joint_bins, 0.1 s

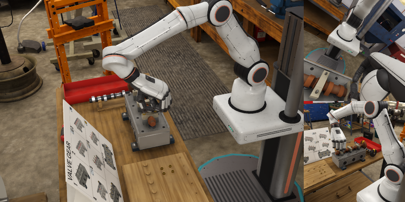R joints -8 27 83 -35 132 151, 515 93 153, 0 1 -100, -98 21 0, 0, tips 25 53 155, 26 78 157, 9 62 105, -14 57 94, -30 56 84. Torso joints 472. Base. Camera 759 1172 958, -17 -81 -56, -97 24 -5

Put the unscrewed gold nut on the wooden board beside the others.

119 128 129 106 132 97 0 128 129 128 129 127 128 128 128 127 128 127 127 128 129 127 128 128 128 128
